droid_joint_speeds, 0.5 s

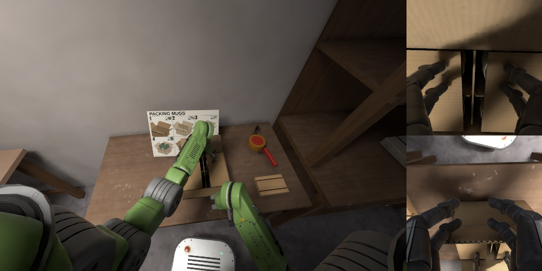R joints -34 -47 49 104 136 117 72, 311 -65 163, 19 4 -98, -21 98 0, 40, tips 18 -28 147, 18 28 147, -18 28 146, -18 -28 147. L joints -19 8 42 43 142 114 -97, 537 43 125, 0 0 -100, 21 -98 0, 85, tips 18 51 147, 18 -51 146, -18 -51 147, -18 52 147. Torso joints 835. Base. Head 5 52. Camera 106 6 895, 61 5 -79, 9 -100 0

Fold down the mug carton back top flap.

[0.10, 0.28, 0.01, -0.14, 0.00, -0.11, -0.06, 0.69, 0.000, 0.000, 0.000, 0.000, 0.000, 0.000, 0.000, 0.000, 0.000, 0.000, 0.001, -0.003, 0.00, 0.00, 0.00, 0.00, 0.00, 0.00, 0.00, 0.32, 0.000, 0.000, 0.000, 0.000, 0.000, 0.000, 0.000, 0.000, 0.000, 0.000, -0.004, -0.001, 0.000, 0.000, 0.000, 0.000, 0.00, 0.00]
